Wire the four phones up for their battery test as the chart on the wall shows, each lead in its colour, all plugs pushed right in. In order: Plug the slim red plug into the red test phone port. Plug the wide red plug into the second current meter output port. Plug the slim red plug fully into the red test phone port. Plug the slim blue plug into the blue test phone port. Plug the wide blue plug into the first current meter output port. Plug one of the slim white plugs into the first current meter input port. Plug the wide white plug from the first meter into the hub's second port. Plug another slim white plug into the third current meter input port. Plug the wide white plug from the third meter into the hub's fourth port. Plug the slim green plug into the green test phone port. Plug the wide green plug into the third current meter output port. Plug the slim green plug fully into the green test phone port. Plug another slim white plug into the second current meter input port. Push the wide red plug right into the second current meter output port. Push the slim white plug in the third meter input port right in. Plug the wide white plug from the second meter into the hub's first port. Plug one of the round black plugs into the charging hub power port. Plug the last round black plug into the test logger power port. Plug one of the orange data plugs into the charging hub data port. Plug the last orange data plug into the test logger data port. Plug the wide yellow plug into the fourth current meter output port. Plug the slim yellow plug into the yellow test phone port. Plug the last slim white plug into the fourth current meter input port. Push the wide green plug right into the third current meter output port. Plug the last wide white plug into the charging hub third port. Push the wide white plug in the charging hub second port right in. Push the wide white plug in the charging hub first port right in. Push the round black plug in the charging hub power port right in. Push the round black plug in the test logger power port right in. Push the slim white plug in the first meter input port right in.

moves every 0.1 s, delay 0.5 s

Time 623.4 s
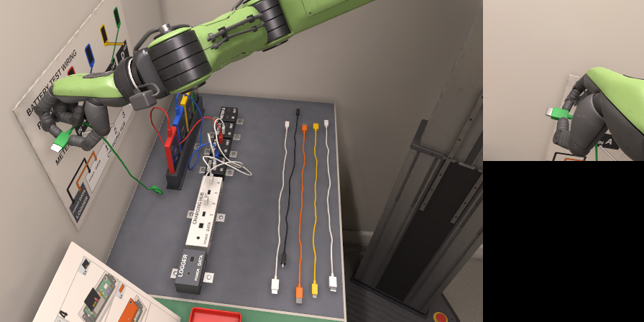C547 R432603360453585476414462534003t518534606i519559609m506544563r490542556e509593428

hold
R500500500
hold
hold
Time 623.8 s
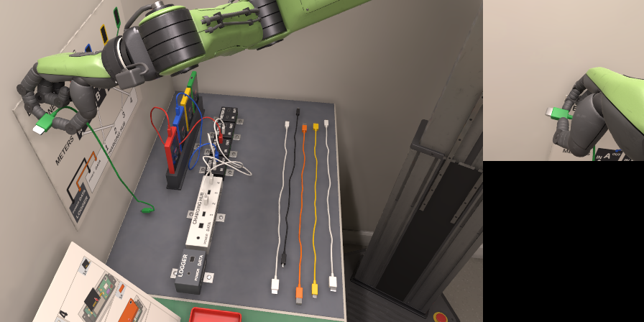C547 R430596360451584476415460536003t518534606i519559609m506544563r490542556e507590425

hold
hold
R500494499
R499487499500500501500
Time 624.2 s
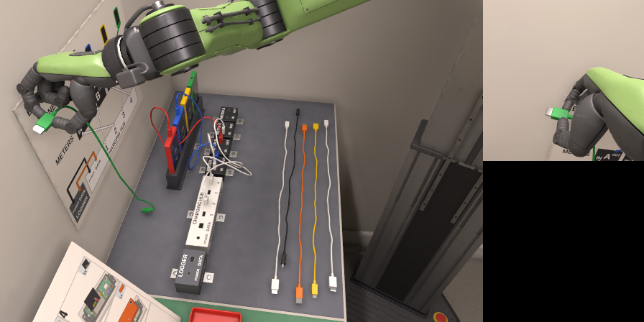C547 R430596360451584476415460535003t518534606i519559609m506544563r490542556e507590426

R499479498499501502500
R499474498499501503500
R501471498
R502471498500500503500
